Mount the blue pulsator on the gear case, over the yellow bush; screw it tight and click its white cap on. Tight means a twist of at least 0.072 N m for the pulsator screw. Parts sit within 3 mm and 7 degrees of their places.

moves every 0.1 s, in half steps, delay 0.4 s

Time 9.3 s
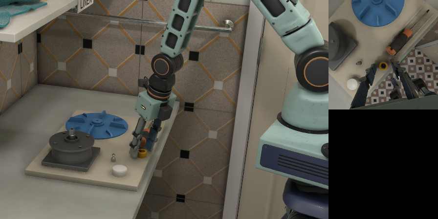C523 R496676602481597518568500573048e538527570

hold
hold
R500482498
R496462496500498500500
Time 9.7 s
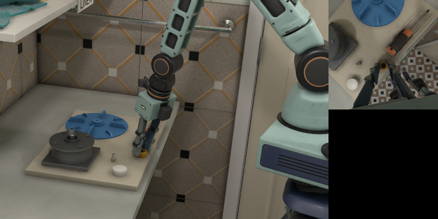C523 R496676602481597518568500573028e538527570

R471452490500490500500
R441452485500482500500
R417454485500476500500
R407454483500472500500
R405454481500470500500
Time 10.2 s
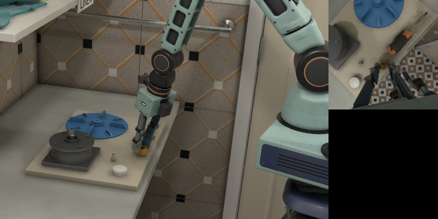C523 R496671602481597517567500574028e540525569

R403454482500470500500
R403454482500470502500
R405454483500472502500
R415460485500474502500
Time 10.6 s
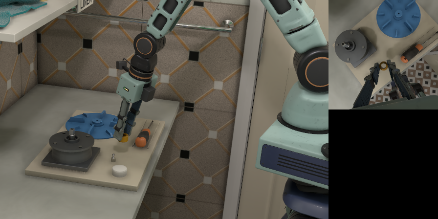C523 R480661598479597514554500584028e542523566

R427470486500478502500
R452492493500486502500
R476510495500492502500
R492514498
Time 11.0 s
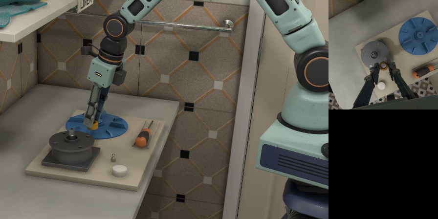C523 R459650594476597509534499594028e539526568

hold
hold
hold
hold
